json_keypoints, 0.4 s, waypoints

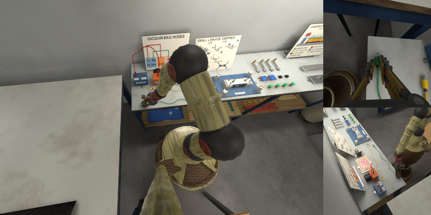R 478 200 27, 23 49 -84, 97 -14 18, 16. Camera 35 176 867, 40 -12 -91, -28 -96 0
{"arm": {"points": [450.3, 141.7, 127.7, 460.2, 202.7, 23.3, 495.6, 197.5, 30.0]}}

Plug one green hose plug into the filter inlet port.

{"arm": {"points": [443.6, 161.7, 215.4, 481.9, 196.9, 106.8, 499.6, 199.3, 115.7]}}
